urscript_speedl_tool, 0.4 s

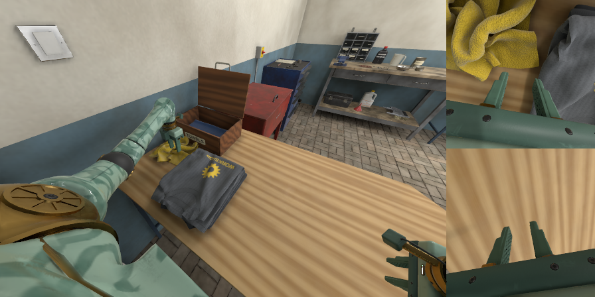R 400 444 80, 16 95 27, 53 -31 79, 30. L -238 473 570, -1 100 0, 82 1 -57, 40. Base. Head 34 40. Camera 1389, 0 64 76, 100 0 0

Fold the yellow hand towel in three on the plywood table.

speedl(in_tool([0.000, 0.000, 0.000, 0.00, 0.00, 0.00]), a=5) # right
rq_move(184) # right
speedl(in_tool([0.010, 0.014, 0.036, -0.02, 0.00, -0.68]), a=5) # left
rq_move(162) # left
set_base([0.000, 0.000, 0.000])
set_head([0.00, 0.00])
